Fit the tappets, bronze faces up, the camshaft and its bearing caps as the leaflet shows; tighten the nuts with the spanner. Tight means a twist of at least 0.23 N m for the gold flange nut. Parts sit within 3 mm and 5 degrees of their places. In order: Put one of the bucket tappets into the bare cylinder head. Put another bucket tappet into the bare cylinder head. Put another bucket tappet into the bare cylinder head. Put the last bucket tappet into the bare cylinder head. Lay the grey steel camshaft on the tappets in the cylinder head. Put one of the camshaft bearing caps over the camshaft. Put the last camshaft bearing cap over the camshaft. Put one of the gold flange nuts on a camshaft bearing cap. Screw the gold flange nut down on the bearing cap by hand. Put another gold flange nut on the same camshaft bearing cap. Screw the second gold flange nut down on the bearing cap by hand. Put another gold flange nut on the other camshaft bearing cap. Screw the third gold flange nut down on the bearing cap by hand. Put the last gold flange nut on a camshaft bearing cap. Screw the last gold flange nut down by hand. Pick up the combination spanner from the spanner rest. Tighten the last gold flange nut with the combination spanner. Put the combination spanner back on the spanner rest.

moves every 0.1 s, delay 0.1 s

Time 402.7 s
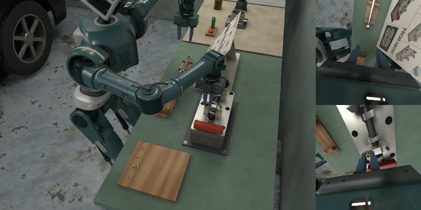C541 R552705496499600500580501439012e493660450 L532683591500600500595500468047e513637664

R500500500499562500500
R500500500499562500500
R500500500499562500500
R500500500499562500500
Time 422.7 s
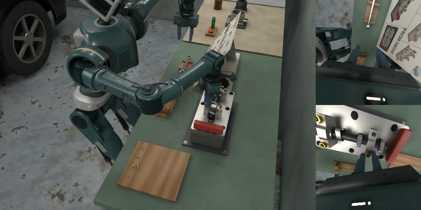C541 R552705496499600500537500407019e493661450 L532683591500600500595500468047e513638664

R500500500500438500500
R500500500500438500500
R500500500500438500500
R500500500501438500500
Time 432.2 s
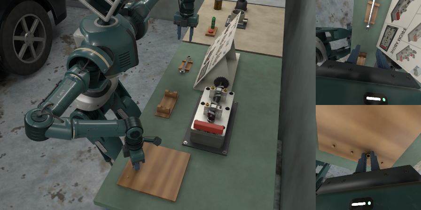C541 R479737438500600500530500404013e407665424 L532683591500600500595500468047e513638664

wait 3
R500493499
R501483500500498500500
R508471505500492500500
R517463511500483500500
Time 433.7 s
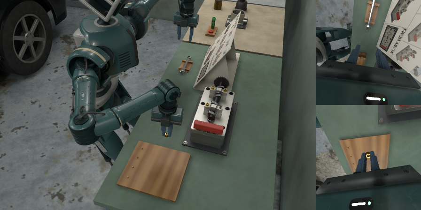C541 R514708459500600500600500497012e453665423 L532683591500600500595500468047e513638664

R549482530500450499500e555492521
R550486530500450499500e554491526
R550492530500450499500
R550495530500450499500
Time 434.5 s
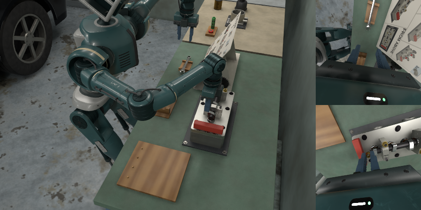C541 R555700485499600501516500599012e493660450 L532683591500600500595500468047e513638664

R528502515500472498500
R518501509500482498500
R508501503500492499500
hold
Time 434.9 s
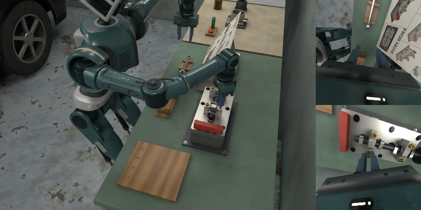C541 R565700491500600500480500598012e499660458 L532683591500600500595500468047e513638664

hold
hold
hold
R500500500
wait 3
R500503500499500500500
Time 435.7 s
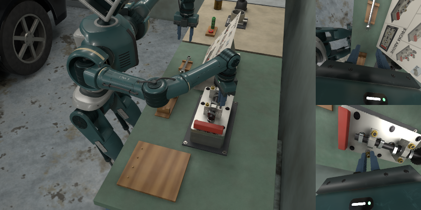C541 R565701491500600500480500598012e499660458 L532683591500600500595500468047e513638664

R500507500
R500508500
R500506500
R500504500
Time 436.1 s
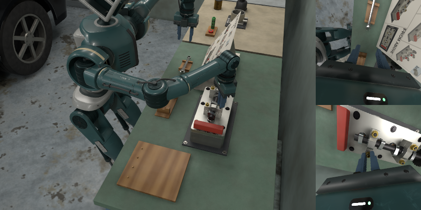C541 R565703491500600499480500598012e499661458 L532683591500600500595500468047e513638664

R500504500
hold
hold
R500501500500524500500
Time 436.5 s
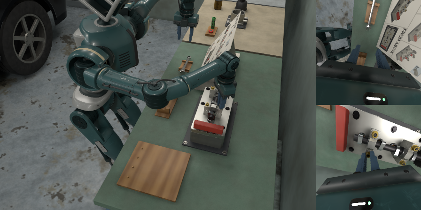C541 R565704491500600500480500598012e499661458 L532683591500600500595500468047e513638664

R500501500500549500500
R500501500500561500500
R500501500500562500500
R500501500500563500500
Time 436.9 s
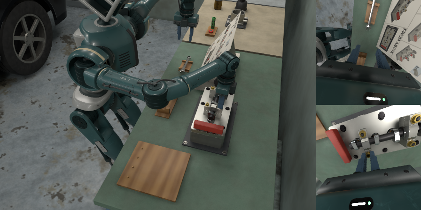C541 R565704492500600500554500584012e499661458 L532683591500600500595500468047e513638664

R500501500500562500500
R500501500500562500500
R500501500500562500500
R500501500500562500500
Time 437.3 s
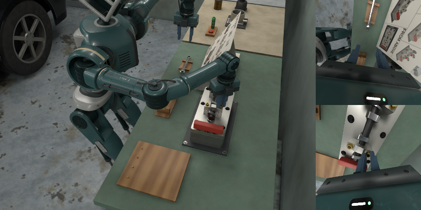C541 R565704492500600500599500510012e499662458 L532683591500600500595500468047e513638664

R500501500499562500500
R500501500499562500500
R500501500500563500500
R499501500500562500500
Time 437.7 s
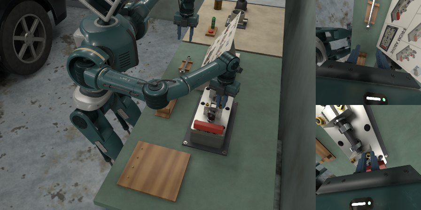C541 R565704492500600500561500421012e499662459 L532683591500600500595500468047e513638664

R499501500500562500500
R499501500500562500500
R499501500500562500500
R499501500500562500500
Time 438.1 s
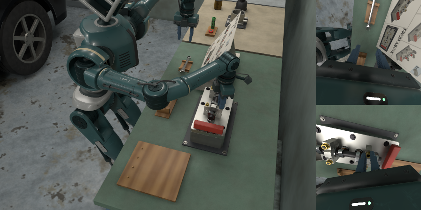C541 R565704491500600500488500401012e499662458 L532683591500600500595500468047e513638664

R499501500499562500500
R499501500500562500500
R499501500500562500500
R499501500500562501500
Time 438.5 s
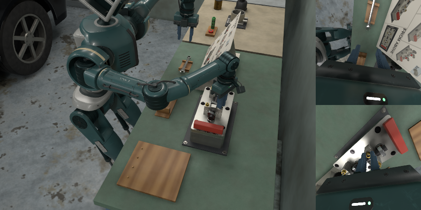C541 R565704491500600500415500447012e499663458 L532683591500600500595500468047e513638664

R499501500500561501500
R500501500500555500500
R500501500500546500510
R500501500500527500507
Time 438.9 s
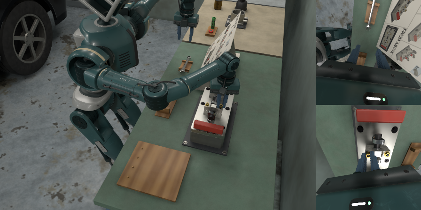C541 R565705491500600500403500523016e499663458 L532683591500600500595500468047e513638664

R500500500500510500500
hold
R500499500500496500500
R500500500500475500500
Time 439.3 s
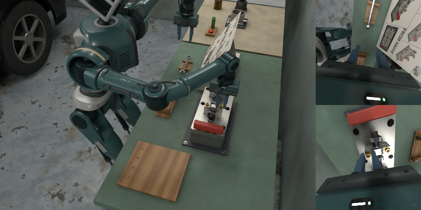C541 R565705491500600500404500529019e499663458 L532683591500600500595500468047e513638664

R500500500500453500500
R500500500500441500500
R500500500500438500500
R500500500500437500500
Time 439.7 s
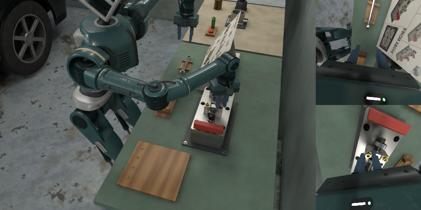C541 R565705491500600500411500455019e499663458 L532683591500600500595500468047e513638664

R500500500500438500500
R500500500500438500500
R500500500500438500500
R500500500500438500500
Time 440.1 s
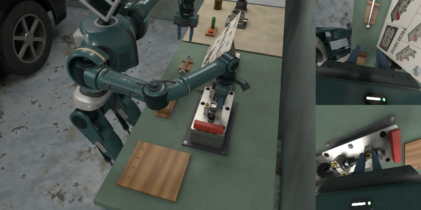C541 R565705491500600499479499402019e499662458 L532683591500600500595500468047e513638664

R500500500500438501500
R500500500500437501500
R500500500501438500500
R500500500501438500500
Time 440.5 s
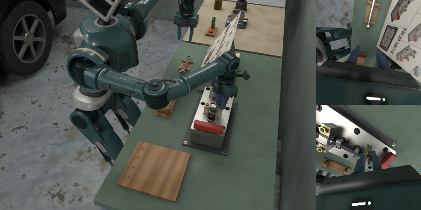C541 R565705491500600500571500430019e499662458 L532683591500600500595500468047e513638664

R500500500500438500500
R500500501500438500500
R500500500500438500500
R500500500500438501500
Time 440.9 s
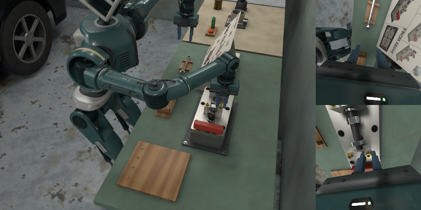C541 R565705491500600499599500511019e499661458 L532683591500600500595500468047e513638664

R500500500500438501500
R500500500501437500500
R500500500501437500500
R500500500500438500500
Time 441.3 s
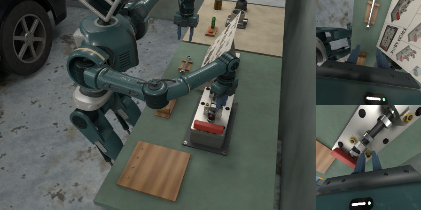C541 R565705491500600500562500578019e499661458 L532683591500600500595500468047e513638664

R500500500500439500500
R500500500500445500500
R500500500500455500481
R500500500500473500500
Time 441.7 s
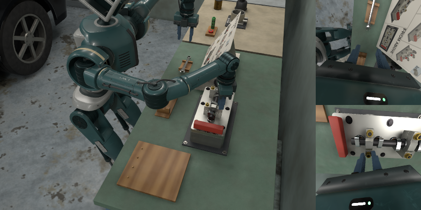C541 R565705491500600500484500599014e499661458 L532683591500600500595500468047e513638664

R500500500500489500500
hold
R500500500500504500500
R500500500500525500500
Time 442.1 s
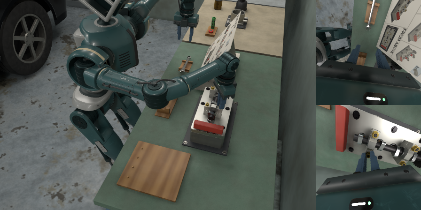C541 R565705491500600500481500598012e499661458 L532683591500600500595500468047e513638664

R500500500500548500500
R500500500499560500500
R500500500500562500500
R500500500500562500500
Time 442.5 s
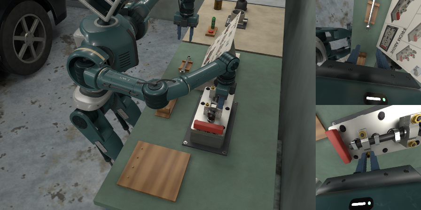C541 R565705492500600500555501584012e499661458 L532683591500600500595500468047e513638664

R500500500500562500500
R500500500500562500500
R500500499499562500500
R500500499499562500500
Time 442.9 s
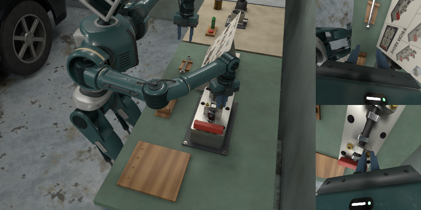C541 R565705492500600500599501510012e499661458 L532683591500600500595500468047e513638664

R500500499499563500500
R500500499500563500500
R499500499500562500500
R499500499499562500500
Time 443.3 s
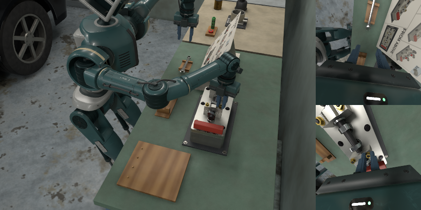C541 R565705492500600500570500428012e499662458 L532683591500600500595500468047e513638664

R499500500499562500500
R499500500499562500500
R499500500500562500500
R499500500500562500500
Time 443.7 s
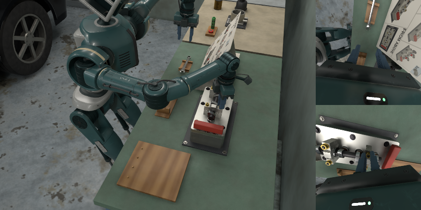C541 R565705491500600500477500403012e499662458 L532683591500600500595500468047e513638664

R499500500499562500500
R499500500499562500500
R499500500500562500500
R499500500500562500500
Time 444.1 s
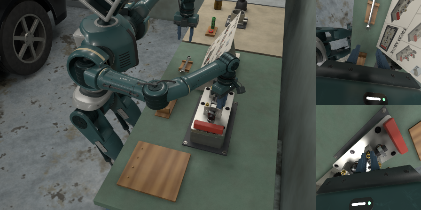C541 R565705491500600500410500457012e499662458 L532683591500600500595500468047e513638664

R499500500500561500500
R499500501500555500500
R500500501500546500510
R500500501500527500507
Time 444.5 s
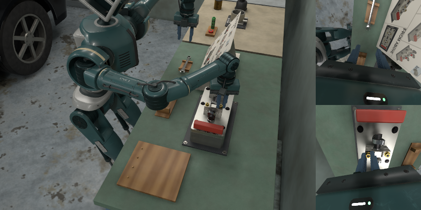C541 R565705491500600500404500528022e499662458 L532683591500600500595500468047e513638664

R500500500500511500500
hold
hold
hold
R500500500500475500500
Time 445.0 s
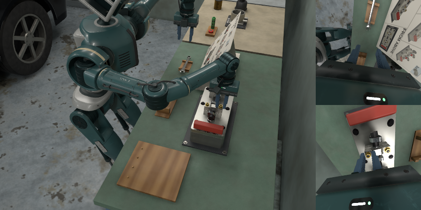C541 R565705491500600500405500532019e499663458 L532683591500600500595500468047e513638664

R500500500500450500500
R500500500500438500500
R500500500500438500500
R500500500500438501500
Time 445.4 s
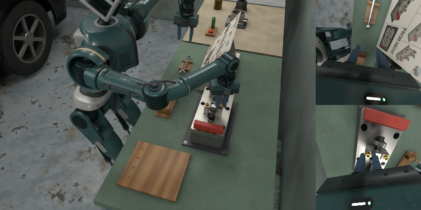C541 R565705491500600500411500455019e499662458 L532683591500600500595500468047e513638664

R500500500500438501500
R500500500500438500500
R500500500501438500500
R500500500501438500500
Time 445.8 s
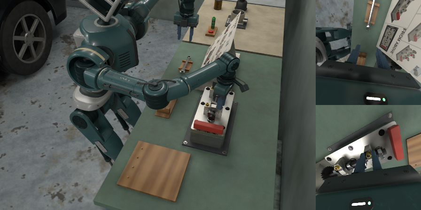C541 R565705491499600499479499402019e499662458 L532683591500600500595500468047e513638664

R500500500500438500500
R500500500500438500500
R500500500500438500500
R500500500501438500500
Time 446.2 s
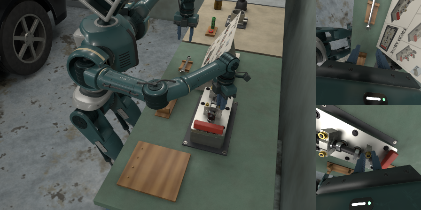C541 R565705491500600499554500416019e499662458 L532683591500600500595500468047e513638664

R500500500500438500500
R500500500500438500500
R500500500500438501500
R500500500500437501500
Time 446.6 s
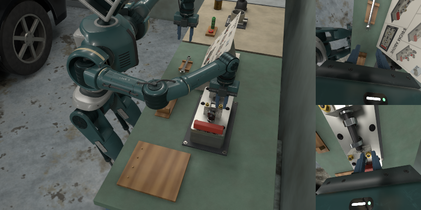C541 R565705491500600499599500489019e499661458 L532683591500600500595500468047e513638664

R500500500500438500500
R500500500501438500500
R500500500501438500500
R500500500500438500500
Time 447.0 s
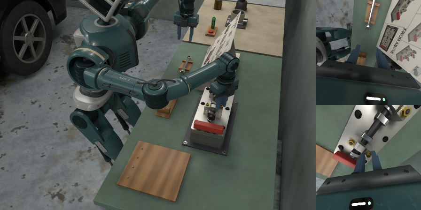C541 R565705491500600500562500578019e499661458 L532683591500600500595500468047e513638664

R500500500500439500500
R500500500500445500500
R500500500500454501481
R500500500500472500500
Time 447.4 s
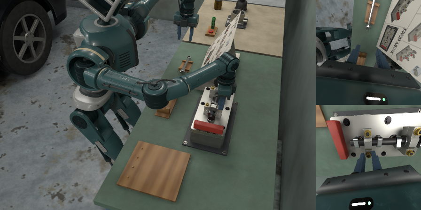C541 R565705491500600500496500600019e499661458 L532683591500600500595500468047e513638664

R500500500500489500500
hold
R500500500500504500500
R500500500500525500500
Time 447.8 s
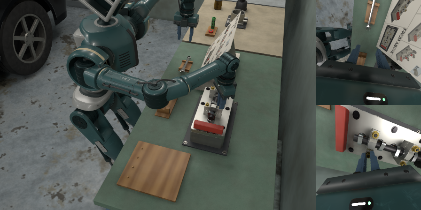C541 R565705491500600500481500598012e499661458 L532683591500600500595500468047e513638664

R500500500500548500500
R500500500499560500500
R500500500499562500500
R500500500500562500500
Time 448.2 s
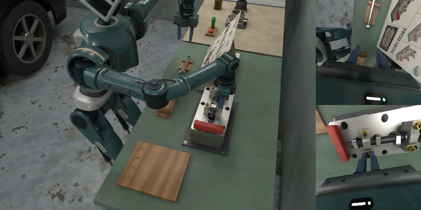C541 R565705492500600499545501589012e499661458 L532683591500600500595500468047e513638664

R500500500500562500500
R500500499500562500500
R500500499499562500500
R500500499499562500500
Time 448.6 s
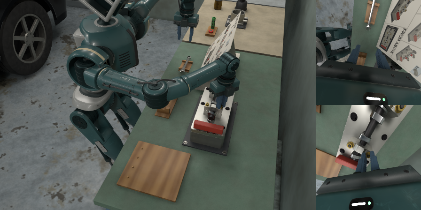C541 R565705492499600500599501510012e499661458 L532683591500600500595500468047e513638664

R500500499499562500500
R500500499499562500500
R499500499499563500500
R499500499499562499500
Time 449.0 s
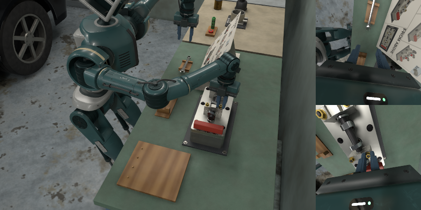C541 R565705492499600500578500437012e499661459 L532683591500600500595500468047e513638664

R499500499499562500500
R499500500500562500500
R499500500500562500500
R499500500499562500500e501504501
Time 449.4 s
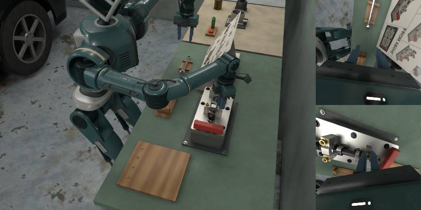C541 R565705491500600500499500400012e499662458 L532683591500600500595500468047e513638664

R499500500499562500500
R499500500500562500500
R499500500500562500500
R499500500500562500500
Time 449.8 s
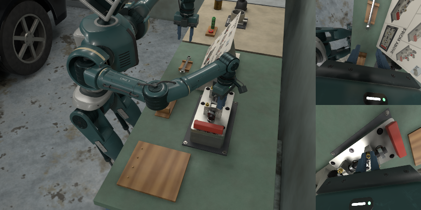C541 R565705491500600500422500438012e499663458 L532683591500600500595500468047e513637664

R499500501500561500500
R499500501500555500500
R499500501500546500510
R500500501500528500507
